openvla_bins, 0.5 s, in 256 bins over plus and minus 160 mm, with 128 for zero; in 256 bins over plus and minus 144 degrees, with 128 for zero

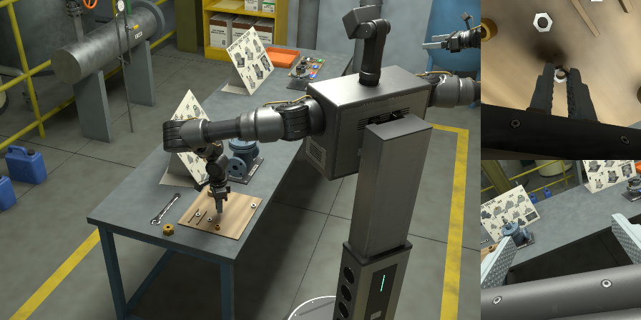R 752 -466 2012, -79 -5 61, 57 -42 71, 110. L -85 193 2027, 1 83 55, -26 -53 81, 16. Base. Camera 2118, 0 -83 -55

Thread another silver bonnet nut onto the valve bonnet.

128 128 128 128 128 128 255 147 54 136 128 114 119 0 128 128 128
